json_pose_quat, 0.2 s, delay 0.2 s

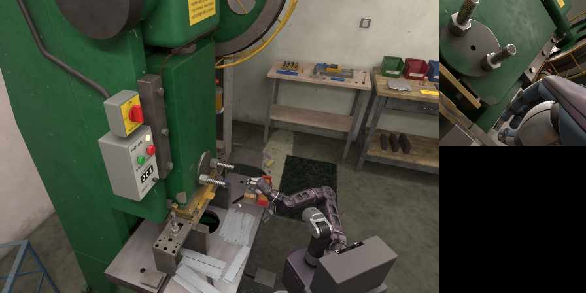R 465 82 932, 77 57 -29, 21 21 96, 7, tips 12 29 105, 20 50 106, 5 49 105, -8 34 55, -18 33 50. Base. Camera -434 581 1866, 76 -30 -57, -37 -93 0
{"arm": {"position": [0.465, 0.082, 0.932], "rotation": [0.281, 0.346, 0.725, 0.525], "gripper": 0.007, "thumb": [0.012, 0.029, 0.105], "index": [0.020, 0.050, 0.106], "middle": [0.005, 0.049, 0.105], "ring": [-0.008, 0.034, 0.055], "little": [-0.018, 0.033, 0.050]}, "base": [0.000, 0.000, 0.000]}

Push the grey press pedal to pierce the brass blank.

{"arm": {"position": [0.484, -0.038, 0.903], "rotation": [0.241, 0.378, 0.785, 0.426], "gripper": 0.008, "index": [0.020, 0.049, 0.106]}}
